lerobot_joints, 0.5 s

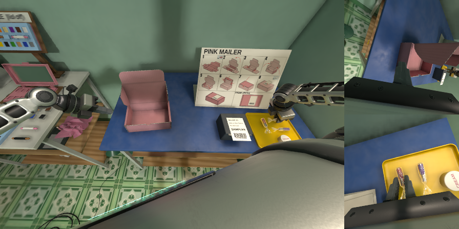R joints 21 89 -64 84 61 -59 125, 236 -657 803, -18 -45 -87, -93 36 0, 15. L joints 62 50 -77 89 101 -52 18, 498 148 890, 15 -60 -78, -20 -79 57, 0. Torso joints 450. Base. Head -19 55. Camera 108 -24 1312, 54 -19 -82, -33 -95 0
{"right_j1.pos": 20.7, "right_j2.pos": 88.7, "right_j3.pos": -64.4, "right_j4.pos": 84.3, "right_j5.pos": 60.7, "right_j6.pos": -59.3, "right_j7.pos": 125.4, "right_grip.pos": 14, "left_j1.pos": 61.5, "left_j2.pos": 49.5, "left_j3.pos": -77.5, "left_j4.pos": 88.9, "left_j5.pos": 100.7, "left_j6.pos": -51.7, "left_j7.pos": 17.7, "left_grip.pos": 0, "t1.pos": 449.8, "forward.pos": 0.0, "left.pos": 0.0, "turn_left.pos": 0.0, "pan.pos": -19.1, "tilt.pos": 55.0}

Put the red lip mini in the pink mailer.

{"right_j1.pos": 24.1, "right_j2.pos": 102.6, "right_j3.pos": -58.9, "right_j4.pos": 102.6, "right_j5.pos": 64.7, "right_j6.pos": -67.1, "right_j7.pos": 122.7, "right_grip.pos": 0, "left_j1.pos": 61.5, "left_j2.pos": 49.5, "left_j3.pos": -77.5, "left_j4.pos": 88.8, "left_j5.pos": 100.7, "left_j6.pos": -51.7, "left_j7.pos": 17.7, "left_grip.pos": 0, "t1.pos": 449.7, "forward.pos": -0.1, "left.pos": -0.1, "turn_left.pos": 0.0, "pan.pos": -19.0, "tilt.pos": 54.9}
